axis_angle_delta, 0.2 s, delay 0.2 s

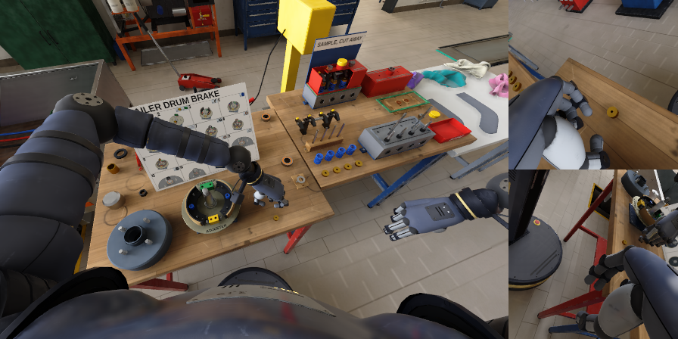R 290 -380 986, 0 0 -100, -18 98 0, 36, tips 15 21 124, 24 72 126, 6 72 125, -10 40 66, -21 39 59. L 374 -27 909, -10 3 -99, 7 100 2, 15, tips 17 -26 106, 17 -68 107, 6 -43 75, -10 -40 66, -21 -39 59. Base. Head 4 56. Camera 121 4 1500, 56 4 -83, 7 -100 0

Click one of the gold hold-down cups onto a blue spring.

right position: 0.0 0.0 0.0; gripper: 3.6; thumb: -0.1 0.0 0.0; index: 0.0 0.0 0.0; middle: 0.0 0.0 0.0; ring: 0.0 0.0 -0.1; little: -0.1 0.0 0.0
left position: -2.5 -2.7 -2.3; rotation: -0.01 0.23 -0.97 18.5; gripper: 1.6; thumb: 0.0 0.0 0.0; index: 0.0 0.0 0.0; middle: 0.0 0.0 0.0; ring: 0.0 0.0 0.0; little: 0.0 0.0 0.0
base: 0.0 0.0 0.0
